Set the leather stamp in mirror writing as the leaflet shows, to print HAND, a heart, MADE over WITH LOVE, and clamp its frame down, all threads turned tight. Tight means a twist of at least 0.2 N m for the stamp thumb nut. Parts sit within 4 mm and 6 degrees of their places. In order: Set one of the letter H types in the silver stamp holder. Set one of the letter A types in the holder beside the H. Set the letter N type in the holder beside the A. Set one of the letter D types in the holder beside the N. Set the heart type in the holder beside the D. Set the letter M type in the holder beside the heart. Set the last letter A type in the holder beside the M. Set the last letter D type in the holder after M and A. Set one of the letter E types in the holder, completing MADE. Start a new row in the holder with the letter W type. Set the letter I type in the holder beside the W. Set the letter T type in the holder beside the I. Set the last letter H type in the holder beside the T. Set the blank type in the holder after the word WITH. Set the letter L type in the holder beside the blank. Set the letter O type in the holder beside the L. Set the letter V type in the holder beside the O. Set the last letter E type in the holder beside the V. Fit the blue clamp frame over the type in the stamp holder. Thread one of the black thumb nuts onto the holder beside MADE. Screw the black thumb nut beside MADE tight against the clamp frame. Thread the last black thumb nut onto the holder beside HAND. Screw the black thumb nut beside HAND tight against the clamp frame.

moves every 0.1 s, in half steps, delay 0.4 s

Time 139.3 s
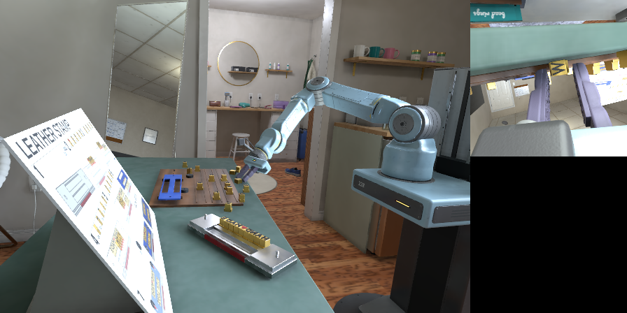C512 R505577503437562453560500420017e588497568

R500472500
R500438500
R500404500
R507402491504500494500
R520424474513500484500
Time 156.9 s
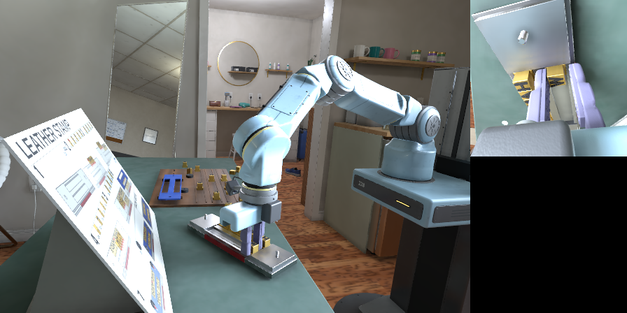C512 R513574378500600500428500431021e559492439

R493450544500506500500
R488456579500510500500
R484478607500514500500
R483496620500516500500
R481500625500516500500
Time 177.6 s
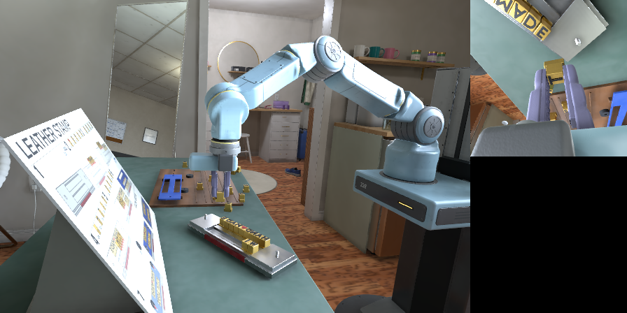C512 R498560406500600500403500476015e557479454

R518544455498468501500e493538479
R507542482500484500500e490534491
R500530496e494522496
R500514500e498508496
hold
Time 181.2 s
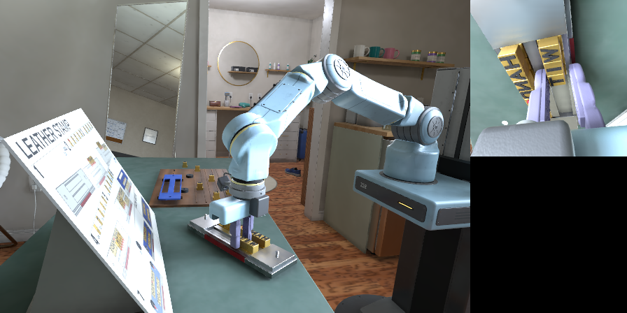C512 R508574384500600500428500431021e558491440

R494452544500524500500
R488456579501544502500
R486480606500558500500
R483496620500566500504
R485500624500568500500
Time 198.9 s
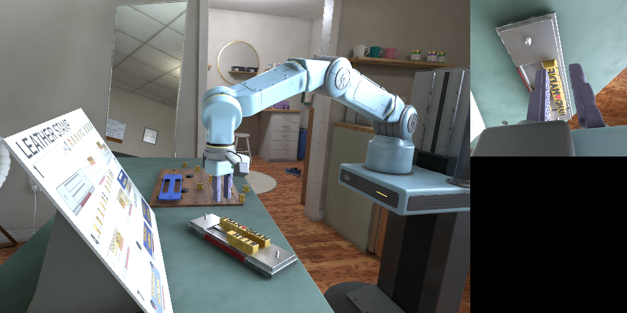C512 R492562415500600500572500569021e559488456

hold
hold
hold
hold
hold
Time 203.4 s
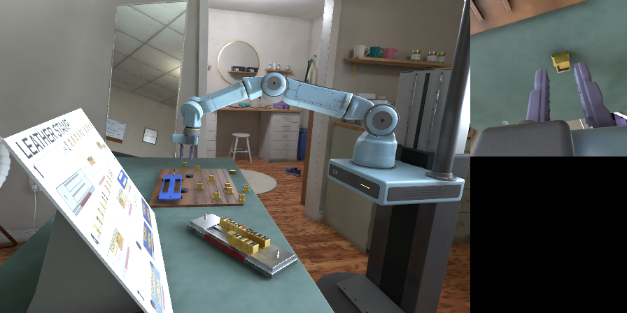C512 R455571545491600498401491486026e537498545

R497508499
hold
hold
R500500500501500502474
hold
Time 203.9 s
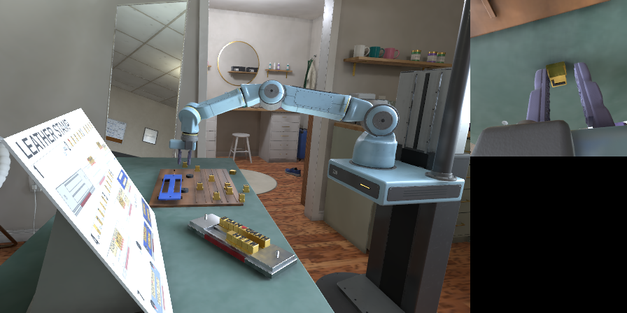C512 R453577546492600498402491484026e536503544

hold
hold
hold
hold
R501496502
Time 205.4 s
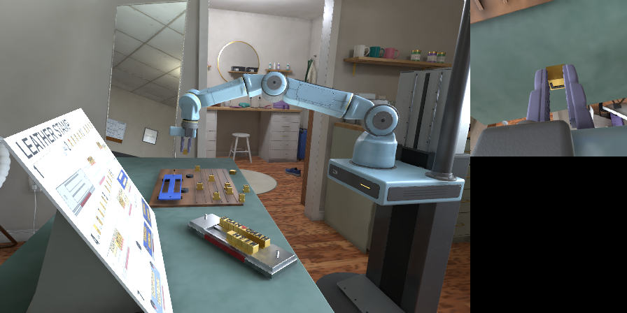C512 R453561546491600499402490484015e538494543

B500504500
B500513500
B500525500
B500538500
B499548501
B499556501
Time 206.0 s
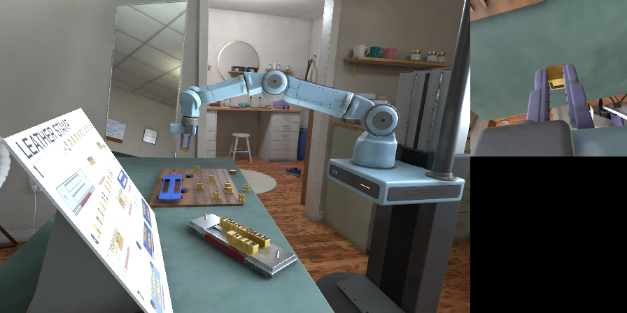C512 R453560545491600499402491484015e538494541

B500560501
B500561500
B500559500
B500554500
B500545501
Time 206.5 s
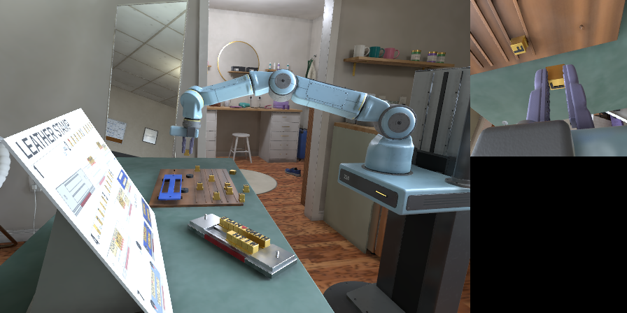C512 R459560521491600499402491484015e545494516

B500535501
B500523500
hold
R499500503
hold
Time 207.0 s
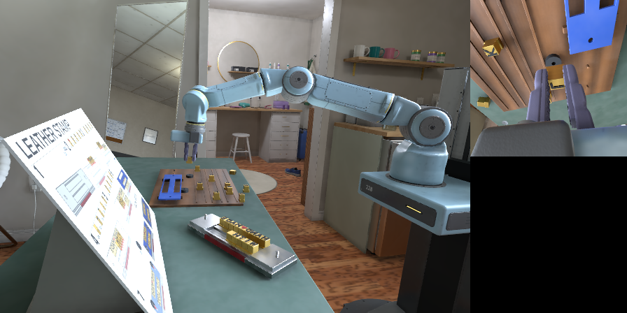C512 R466560492491600499402491484015e551494489

hold
hold
hold
R503500488500510500500
R509500470500522500500
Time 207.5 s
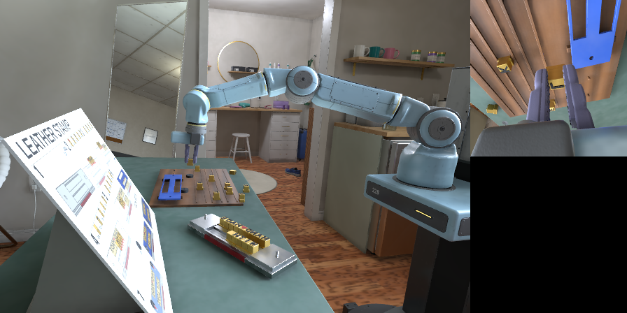C512 R467560489491600499402491484015e552494487

R516498445502540499500
R523500425501556497500
R527500410499564498500
R529500410499568498500
R528498408501572497500
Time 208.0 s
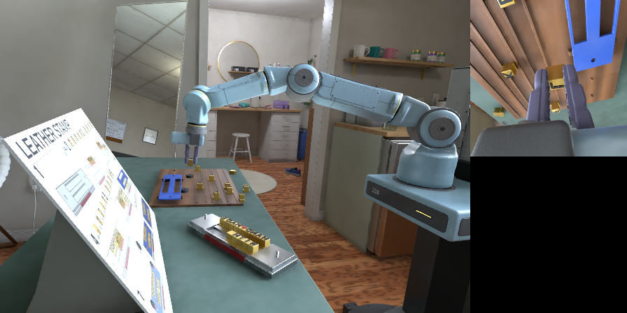C512 R468560485491600500401491496015e553489484

R528498406501570497500
R529500403499570498500
R528500408497570499500
R528500408497572499500
R528498406499572498500
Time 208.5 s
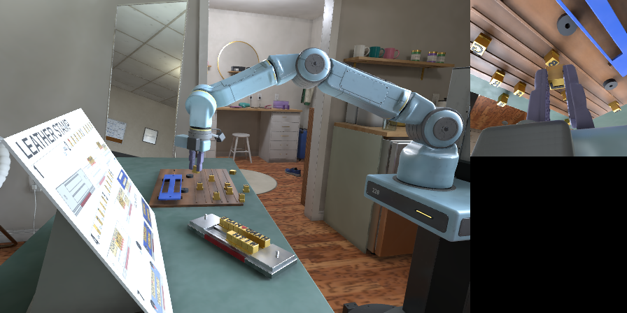C512 R475560461494600504417493555015e555481467

R527500404499570498500
R528502406497570499500
R528500406498570501500
R528498406498570501500
R527500404498570501500
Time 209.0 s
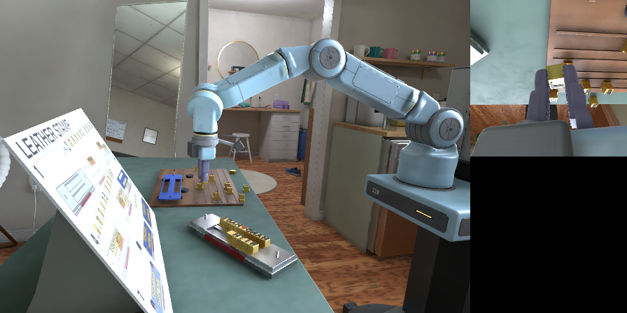C512 R483560435499600505468495595015e558479449

R526500407498570501500
R527500409498568501500
R526506413498564501500
R519526431498550501500
R510544457498534501500
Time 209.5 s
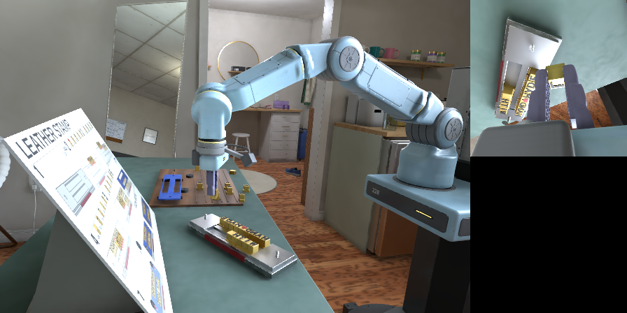C512 R490560409501600502533498594015e563481431

R505544481498516501500
R502530495
R501516502500500500500
hold
hold
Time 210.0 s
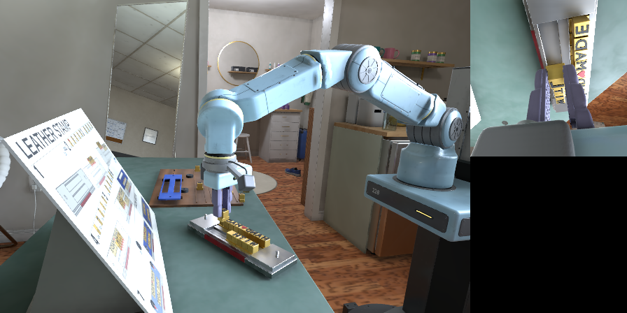C512 R495566391501600500572499570015e565487421

R500498500
hold
hold
hold
R499500503
hold
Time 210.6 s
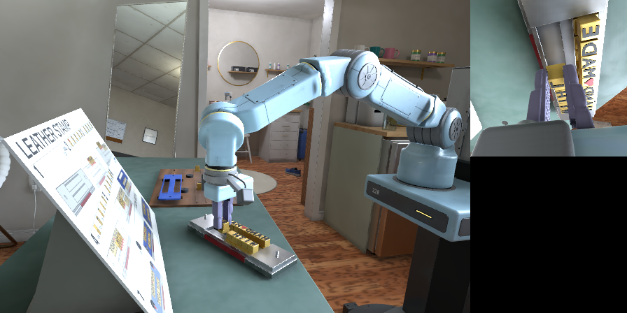C512 R496569391501600500572499570015e565488421

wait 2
R503504497
R506510493
R507514495
R504514498
R501512497
R501510497501500502500
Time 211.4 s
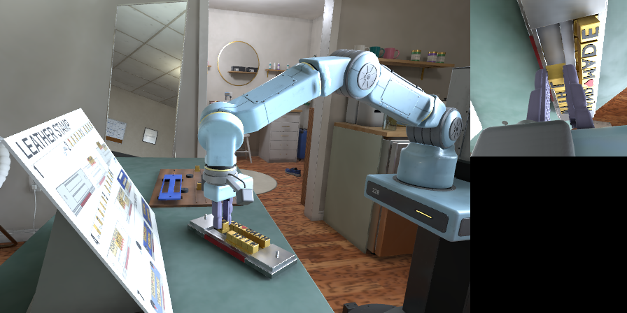C512 R496570391501600500572499570015e565489420

R503506497
R505502496
R503502497
hold
hold
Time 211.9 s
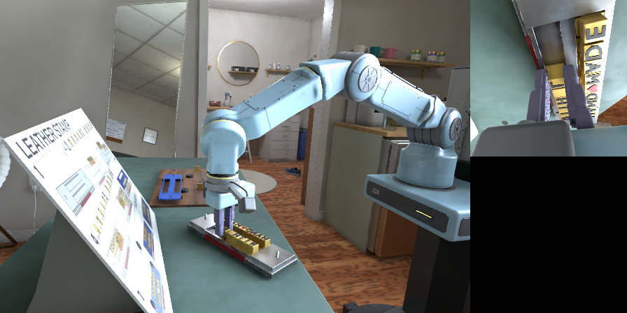C512 R497573390500600501572499569015e565490420

R502502499500500500510
R502502499500500500506
hold
hold
R498496501
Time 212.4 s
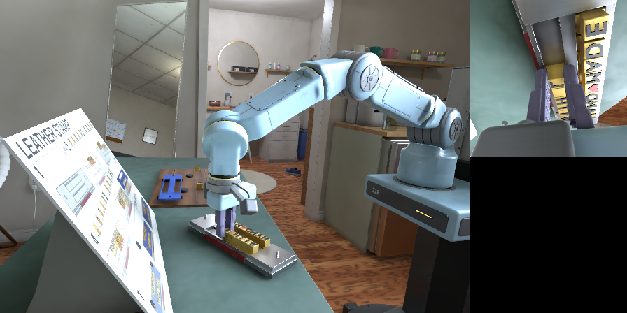C512 R497573389500600501572500569017e566489419

R497490499
R497480499
R499470498
R503458518500492500500
R509450553499474498500
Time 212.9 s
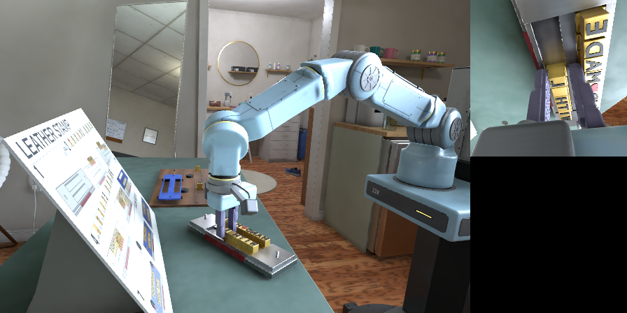C512 R497573389500600501572499569021e566489419

R516458589499458498500e504418566
R522480614500444500500
R524496624500436500504
R526500628499434498500
R525500626499438498500
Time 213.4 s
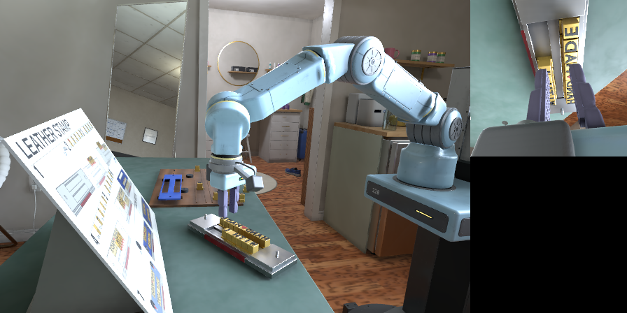C512 R499562400500600500559499581021e567476427

R525500626499438498500
R521510606500446500500
R515530576500460500500
R508540544500476500500
R502536521
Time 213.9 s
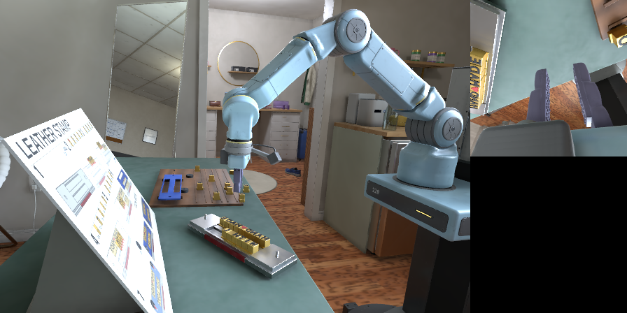C512 R505562434500600500503500600025e568461452

R502522506
hold
R500502500
hold
hold
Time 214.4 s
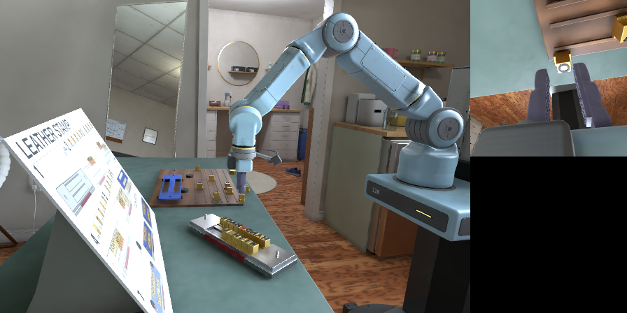C512 R508570445500600500483500599025e565462460

R500508506
R500516511
R498520510
R500518504502500499475
R501512502
hold
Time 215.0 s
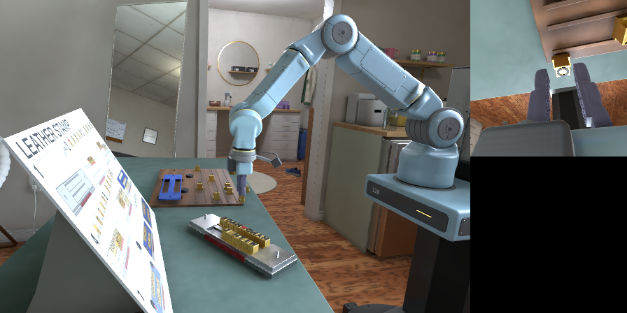C512 R508572447500600500483500599025e564463460

hold
hold
hold
R500498500
R500486500
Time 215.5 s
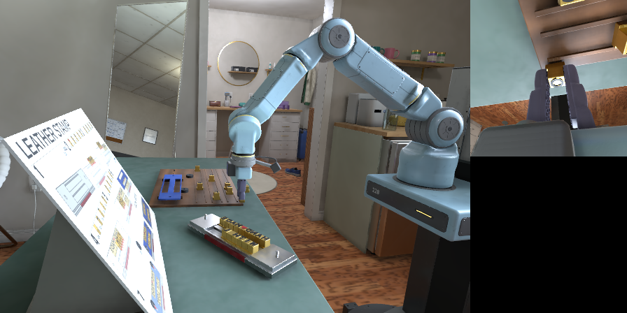C512 R507575447500600501483499599015e563465460

R499468498500502500500
R497440488500506500500
R493424473500514500500
R483444438500532500500
R472478403500550500500
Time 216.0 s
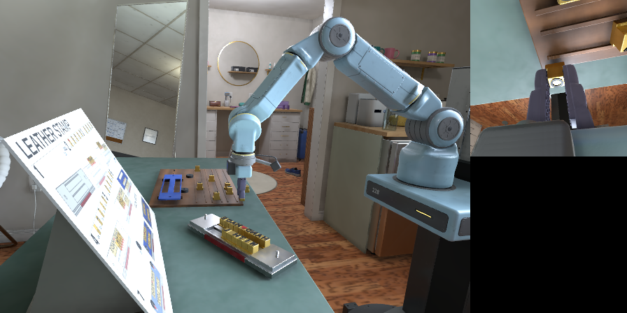C512 R507571447500600501484499599015e565463460

R469498385500558500500
R469498385500560500500
R468500388500560500500
R468504388500558500500
R472504392501554502500
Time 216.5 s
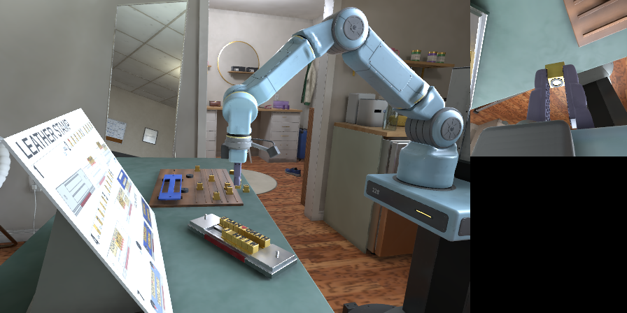C512 R502560428500600501518499598015e567463446

R474510402501550502500
R481530430500536500500
R488546462498520501500
R494540485
R498526496500502500500
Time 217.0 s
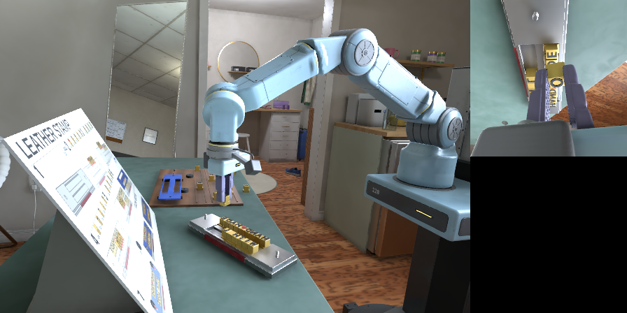C512 R495561399501600501565499576015e565481426

R501512502
hold
hold
hold
R503506497
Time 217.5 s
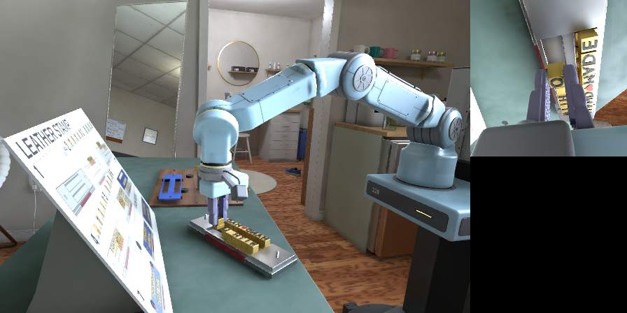C512 R493569393501600500572499569015e563490422

R507512495499500503500
R507516495
R503512497
R501512497
R503510497
R505508496
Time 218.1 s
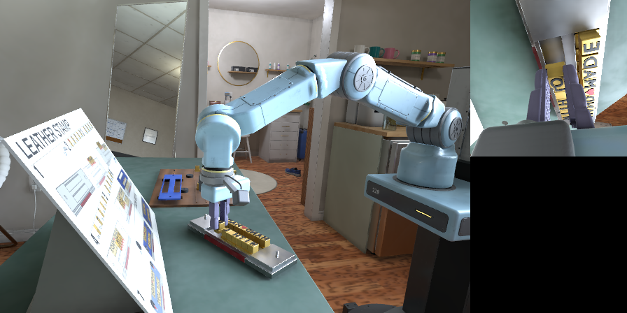C512 R494571393500600500572500569015e564489422

R505502496
hold
hold
hold
R500502500500500500510
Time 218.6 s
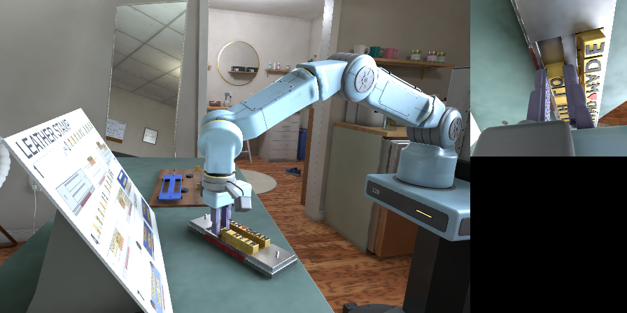C512 R495573392500600500572500569015e564490421

R500502500500500500506
hold
hold
R498496501
R497490499
R496482500
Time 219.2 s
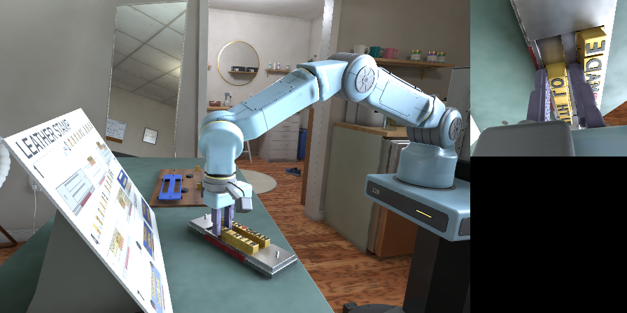C512 R495574392500600500572500569021e564490421

R498472501
R503456512499506498500
R506438530496518495500
R509444557491534493500
R512472586485550491500
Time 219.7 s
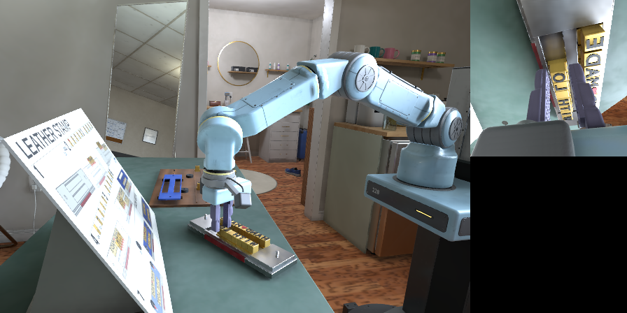C512 R494570392500600500572500569021e564489422

R516494604483560490500
R516500606481564491500
R516498604478564494500e501448584
R515498607477562497500
R513498607478562499500
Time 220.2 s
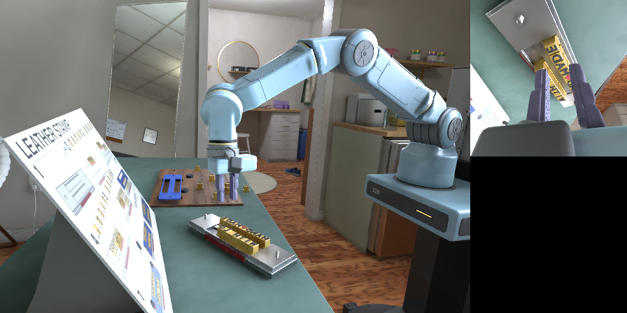C512 R497560409504599489592500540021e566473433

R512498606478562500500
R510498606480562504500
R509498609481564506500
R508498607481562510504
R509498609481562512500
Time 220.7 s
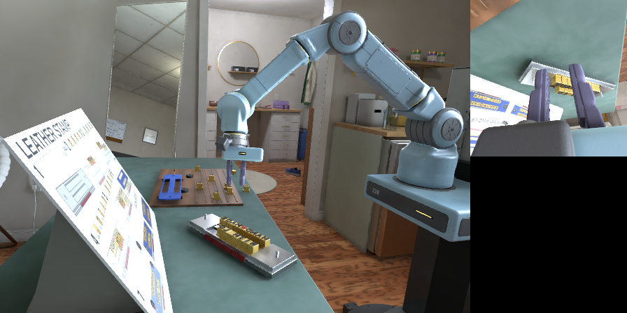C512 R501560438494595468598500481021e568460456

R507498605484558513500
R507498593488552512500
R505498585490548513500
R504498572492540512500e527496589
R503498559493532509500e524500572
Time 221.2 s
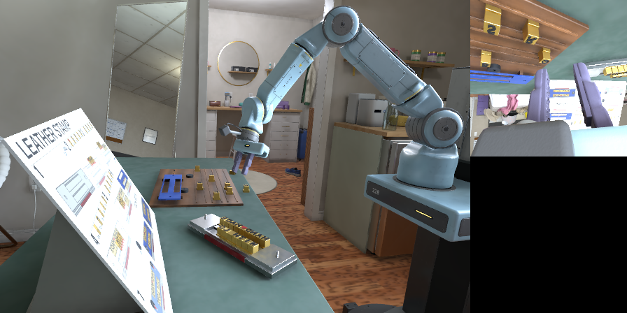C512 R503559468464586464571500430025e573452479

R504498550495528509500e514498533
R504500546497528508500e504494498
R504500555498532510500e495494474
R504498572497540512500e492496460
R505496589496548517500
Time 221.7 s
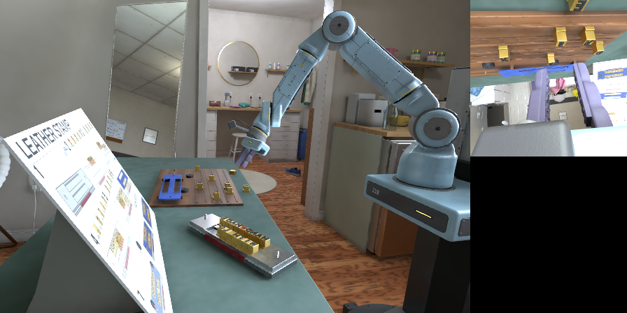C512 R504559486445580474542500409025e579451497

R507496604498554520500
R510498615500560522500
R511508608504558520500
R510526591504550516500
R506546560503532512500
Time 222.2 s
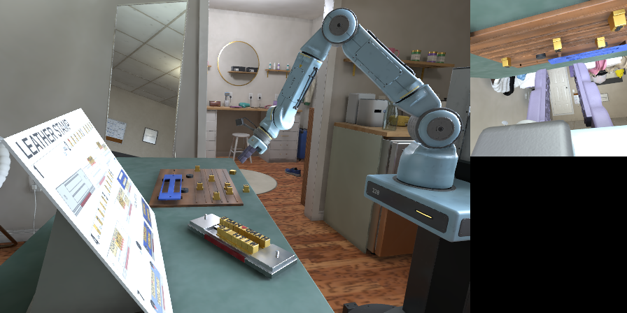C512 R506559507430571497504499400025e577451489

R503560527502514506500
R500556504
R499538498
R500520500
hold
